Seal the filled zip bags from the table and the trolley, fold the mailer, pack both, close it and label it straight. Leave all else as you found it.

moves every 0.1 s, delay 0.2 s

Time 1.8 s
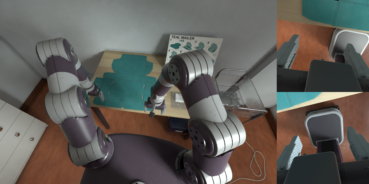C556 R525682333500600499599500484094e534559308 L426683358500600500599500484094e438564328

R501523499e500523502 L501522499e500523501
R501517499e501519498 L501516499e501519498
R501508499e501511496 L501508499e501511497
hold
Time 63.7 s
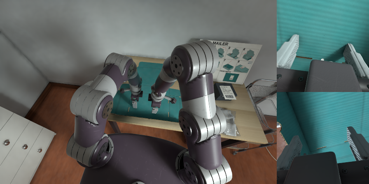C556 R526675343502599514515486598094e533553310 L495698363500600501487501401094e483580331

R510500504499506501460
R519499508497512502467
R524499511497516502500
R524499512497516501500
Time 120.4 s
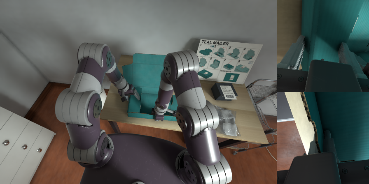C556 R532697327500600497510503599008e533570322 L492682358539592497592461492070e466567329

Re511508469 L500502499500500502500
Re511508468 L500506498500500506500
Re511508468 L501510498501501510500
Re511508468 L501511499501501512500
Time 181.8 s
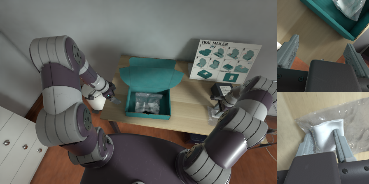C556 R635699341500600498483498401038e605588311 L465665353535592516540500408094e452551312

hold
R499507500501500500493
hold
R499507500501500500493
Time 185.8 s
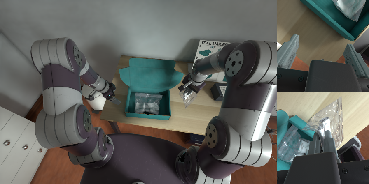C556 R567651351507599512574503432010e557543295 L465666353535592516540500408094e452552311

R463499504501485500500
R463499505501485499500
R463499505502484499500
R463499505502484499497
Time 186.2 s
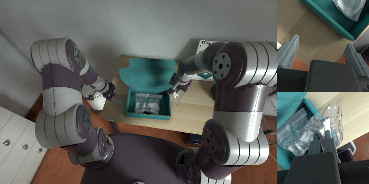C556 R551651353506599515587502451010e550543296 L465666353535592516540500408094e452552311

R463499504501484499500
R464500504501485499500
R468506504501486499500
R472512504501487500500
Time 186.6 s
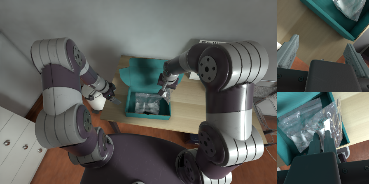C556 R535651355505598519596500472010e543544296 L465666353535592516540500408094e452552311

R473515504501488500500
R475514503502490499497
R485509501501494500500
hold
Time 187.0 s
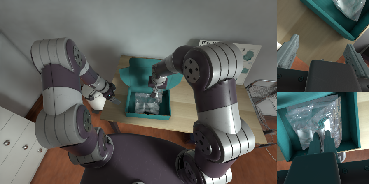C557 R524657357503598521599499489010e537549300 L465666353535592516540500408094e452552311

hold
hold
hold
hold
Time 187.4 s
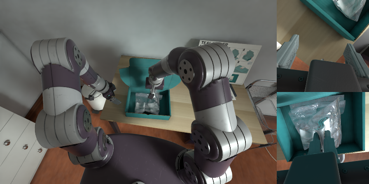C556 R522658357502598521600500490010e536549301 L465666353535592516540500408094e452552311

R500510499499499500500
R500521499498499500500
R500526499498500500500
R499526499498500501500
R494527499498500501500
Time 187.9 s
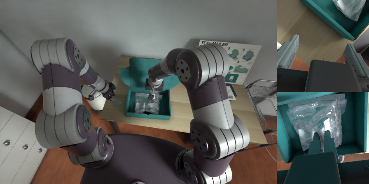C556 R522664357502598519600499491010e535554306 L465666353535592516540500408094e452552311

R488528500498500500500
R484528501497499500500
R484528501497500501500
R483525501498500501500
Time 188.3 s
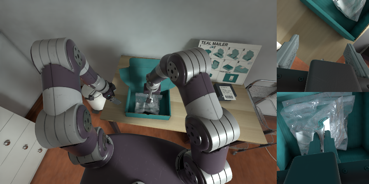C556 R519676357502599515600499491010e531563313 L465666353535592516540500408094e452552311

R482522501499500501500
R481520501498500501500
R482519500
R489511500
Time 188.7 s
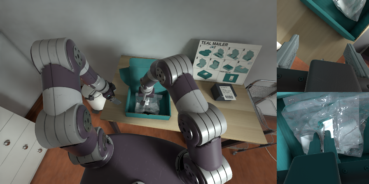C557 R511688358502599511600499490010e525573317 L465666353535592516540500408094e452552311

hold
R500499499
hold
hold
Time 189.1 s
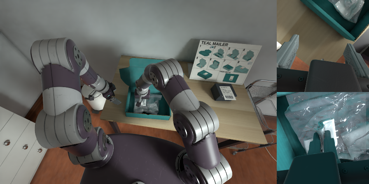C557 R507692358502600510600499491010e523575318 L465666353535592516540500408094e452552311

hold
hold
R501498499500500500537
R501496499
R501489499
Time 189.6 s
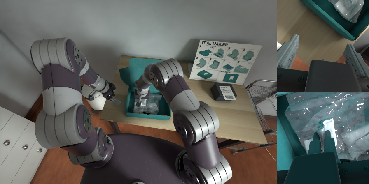C557 R507692358501600510600500491020e523575318 L465666353535592516540500408094e452552311

R502481499499500500500
R507474499497500500500
R512470498495499500500
R514468497494499501500
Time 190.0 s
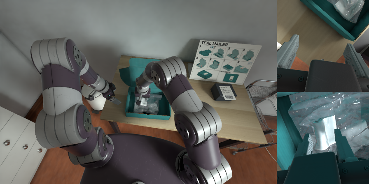C556 R508684358501600508600499490047e525570316 L465666353535592516540500408094e452552311

R515469497494499501500
R516481495495492500500
R517494494498485499500
R517499494499482499500
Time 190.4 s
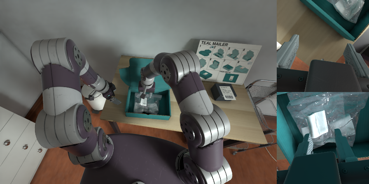C556 R514673357500600500600500496047e531563314 L465666353535592516540500408094e452552311

R517499493500481499500
R516500493500481500500
R517500493500481500500
R517500493500481499500
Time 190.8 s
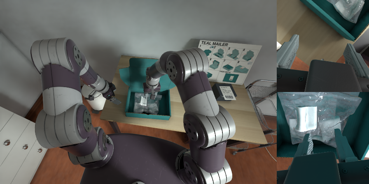C556 R521673355500600500597500524047e534561313 L465666353535592516540500408094e452552311

R517500493500482499500
R516500493500482500500
R516500493500481500500
R517499493500481499500
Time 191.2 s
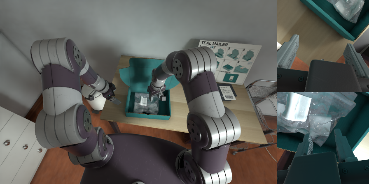C556 R528673352500600500586500550047e538559312 L465666353535592516540500408094e452552311

R517499493500482499500
R516500493500482500500
R517500493500481500500
R517500493500481499500
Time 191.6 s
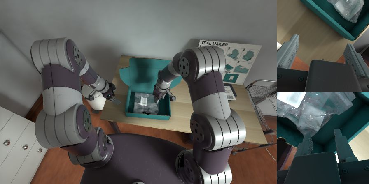C556 R535673350500600500569500573047e542557311 L465666353535592516540500408094e452552311

R516500493500482499500
R516499493500482499500
R517499493500481500500
R516500493500481500500
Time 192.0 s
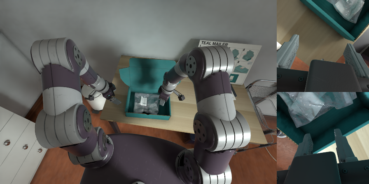C556 R542674347500600501546499589047e546556310 L465666353535592516540500408094e452552311

R516500493500482499500
R517500493500482499500
R516500494500482500500
R510500496500489500500
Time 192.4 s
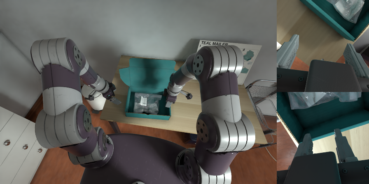C556 R549674345500600501519499598047e550555309 L465666353535592516540500408094e452552311

R503499498
hold
hold
R500505499500500500540 L504499507503495496500
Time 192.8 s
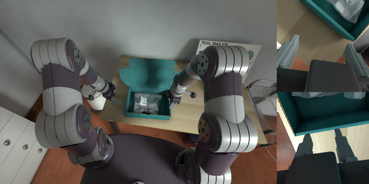C556 R552674344500600501509500600047e552555309 L465666353535592516540500408094e452552311

R500511499500500500540 L507498516505489491500
R500515499500500500540 L508497520507487490500
R500516499500500500510 L508497520507487490500
R500513499 L507497519507487489500
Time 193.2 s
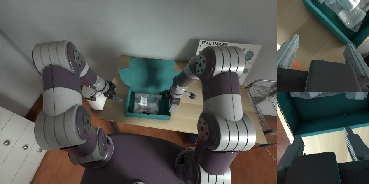C556 R551678344500600500509500600090e552558311 L468666359541587526551501414094e451555311

R500507499 L507498520507488490500
R500505499 L508499525505492494500
R500506499 L511501529
R500509499 L512503532
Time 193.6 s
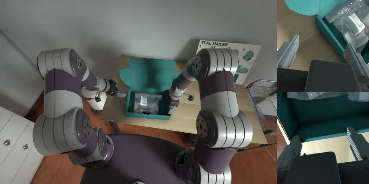C556 R551682344500600500509500600094e552561314 L471666369547579540564500424094e451560312

R501510499 L511503531
R501511499 L508502519
L504500507
hold
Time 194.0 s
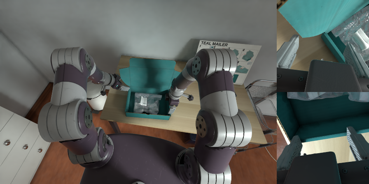C556 R552682344500600499509501600094e552561315 L475667380547579540565500424094e453564320

hold
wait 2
L501499501
L502499502
hold
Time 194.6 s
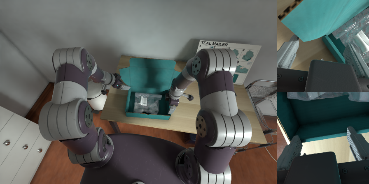C556 R552682344500600499509501600094e552561315 L475667381547579541565501424094e454564320

hold
L508500497
L514500491
L512500482
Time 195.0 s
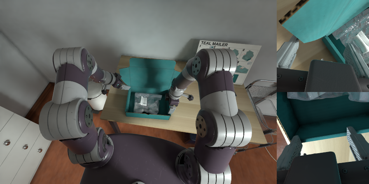C556 R552682344500600499509501600094e552561315 L477667381547579541565501424094e454564319

L507500475
L510502473
L515503474e507497486
L520503477e509497489
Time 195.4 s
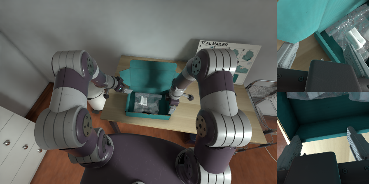C556 R552682344501600499509501600094e552561315 L480667372546578542566501425094e457562313

L523503482e511498493
Re500507505 L525504489e512502494
L526503495e512503497
L527503502
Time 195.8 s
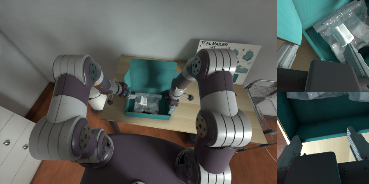C556 R552682344501600499509501600094e552561315 L489668364546579541566501425094e461562308

L525502509
L521501515
L518499519
L512500520
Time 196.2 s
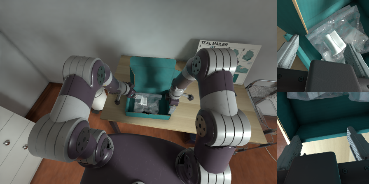C556 R552682345500600499509501600094e552561315 L498669367546579541565501424094e466564310

L508501520
L505502517
L503502514
L501501511
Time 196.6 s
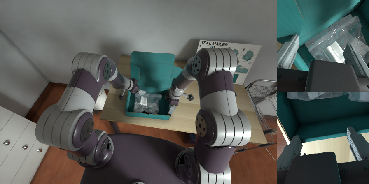C556 R552682345500600499510501600094e552561315 L502670375547579540565500424093e468566316

L500501506
L496499493
L492496480
L489496473500499500500
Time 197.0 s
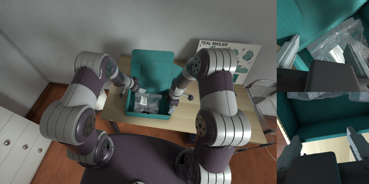C556 R551682345500600499510501600094e552561315 L502670376547578540565500424093e468566316

L488496472
L479497477
L470498482
Re500506503 L468495483e483489493
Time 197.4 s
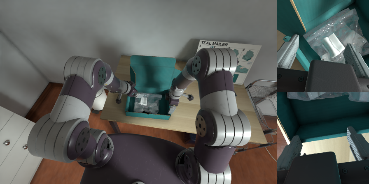C556 R552682345500600499510501600094e552561315 L495668365547578541565501424094e464563307

L472491484
L484494489
L495498496
hold
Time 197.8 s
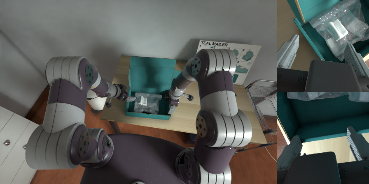C556 R552682345500600499510501600094e552562315 L484665358547578541565501424094e458559304

hold
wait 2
L500501500
hold
hold
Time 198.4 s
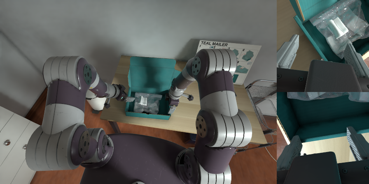C556 R552682345500600499510501600094e552561315 L484665358547578541565500424094e458558304

hold
R501493499501500500500 L500502500499507502500
R502478500502501501500 L499505501498514504500
R503477503504505504500 L497505501498516505500
R505487504505510508500 L496505499498516505500
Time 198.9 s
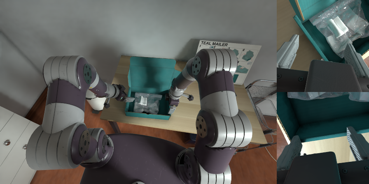C556 R551679344500600500510500599094e552558311 L483666358548580536560501420094e457558306

R507493506505512510500 L496505498498516505500
R508495507505512510500 L497506499498516505500
R507495506506512510500 L496506500498516506500
R507494506506512510500 L496506500498516506500
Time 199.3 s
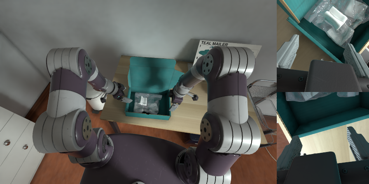C556 R554674346489599507525496597094e558556308 L481669358549585522538502408094e456559314

R507494506505512510500 L496505499498516505500
R507494507505513510500 L496506499498516505500
R507494507506513510500 L498508501499514504500
R507494507506512510500 L500510502500512503500
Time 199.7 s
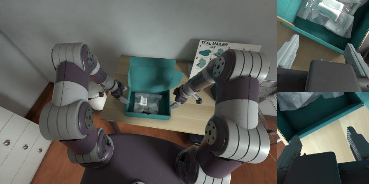C556 R557672349477596518543493590094e564556304 L479671358545589507514500401094e456560320

R508493507506512510500 L501511503500512502500
R508493507506512510500 L501511503500511502500
R508494507505512510500 L501513501501506501500
R508494507505512510500 L500515499
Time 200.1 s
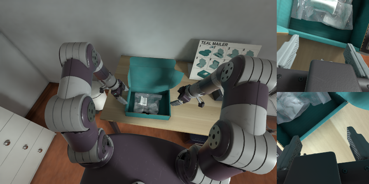C556 R560669353468589532561494579094e568558300 L479676359542591497495500400094e457565325

R508493507506513510500 L500512499
R508493509506512509500 L500508500
R503498518503507506500 L500506499
R497502528 L500509499
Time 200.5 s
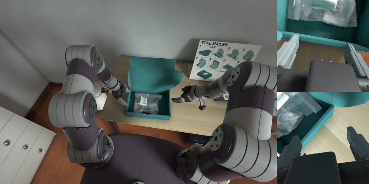C556 R564667357462581545575498566094e571560297 L480681359542591497491500400094e457569328

R494504534 L500511499500500501500
R494504532 L500513499
R496502520 L500514499
R498500508
